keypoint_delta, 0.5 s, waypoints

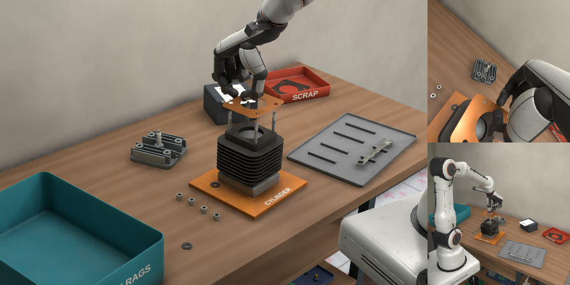R 77 693 1429, 10 99 -7, -74 12 67, 0, tips 24 50 155, 26 80 156, 9 62 94, -14 59 84, -31 58 76. Base. Camera 904, 1 49 87, 100 -2 0

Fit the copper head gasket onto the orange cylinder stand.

R500503500502499495496500501t501503498i500498499m500499501r500500500l501499501 B500500500
